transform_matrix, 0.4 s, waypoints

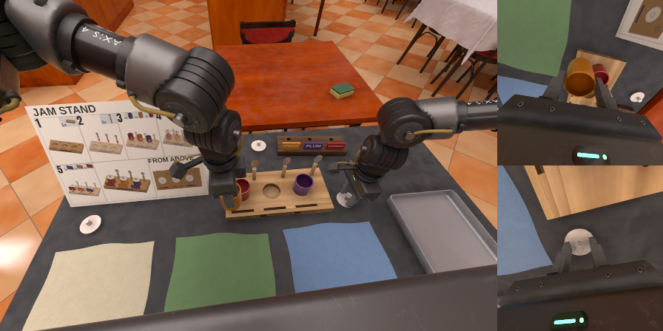R 393 -349 23, 0 0 -100, 100 -3 0, 34. L 381 7 146, 0 -5 -100, 100 -2 0, 53. Base. Head -7 53. Camera 124 -9 585, 60 -7 -80, -12 -99 0
right matrix: 0.025 1.000 -0.001 0.393 1.000 -0.025 0.003 -0.349 0.003 -0.001 -1.000 0.023; gripper: 0.034
left matrix: 0.024 1.000 -0.001 0.381 0.998 -0.024 -0.050 0.007 -0.050 0.000 -0.999 0.146; gripper: 0.053
base: 0.000 0.000 0.000
head: -0.121 0.919

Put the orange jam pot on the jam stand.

left matrix: 0.025 1.000 0.002 0.398 0.998 -0.025 -0.054 -0.096 -0.054 0.003 -0.999 0.137; gripper: 0.049
